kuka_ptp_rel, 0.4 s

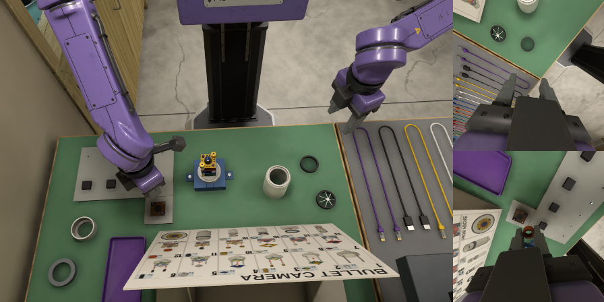R joints 133 16 15 91 -15 -56 89, 550 -243 96, 0 0 -100, -81 -58 0, 23. L joints 106 57 80 118 -47 -107 25, 440 200 173, 0 0 -100, -93 -36 0, 50. Torso joints 766. Base. Camera 833 -86 796, -46 3 -89, 6 100 0

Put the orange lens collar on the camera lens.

R: PTP_REL {A1 6.55, A2 -6.31, A3 6.70, A4 6.62, A5 2.78, A6 -1.01, A7 5.69}
R: GRIP(20.4)
L: PTP_REL {A1 -0.08, A2 0.03, A3 -0.02, A4 0.04, A5 -0.12, A6 0.08, A7 -0.03}
